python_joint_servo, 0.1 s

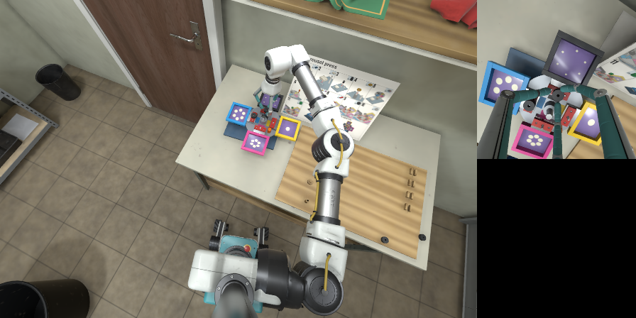R joints 100 10 -85 39 -92 95 -44, 736 -33 108, 0 1 -100, -29 -96 -1, 30, tips 0 -20 198, 20 5 198, -18 14 199. Torso joints 259. Base. Camera 139 4 957, 35 6 -93, 16 -99 0
arm.servo_j([1.740, 0.174, -1.488, 0.688, -1.606, 1.662, -0.764])
arm.gripper.move(0.030)
arm.move_thumb(0.000, -0.020, 0.198)
arm.move_index(0.020, 0.005, 0.198)
arm.move_middle(-0.018, 0.014, 0.199)
torso.move(0.259)
base.move(0.000, 0.000, 0.000)

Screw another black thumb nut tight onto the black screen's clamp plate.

arm.servo_j([1.758, 0.198, -1.482, 0.727, -1.599, 1.683, -0.748])
arm.gripper.move(0.035)
arm.move_thumb(0.000, -0.024, 0.199)
arm.move_index(0.022, 0.011, 0.199)
arm.move_middle(-0.021, 0.013, 0.199)
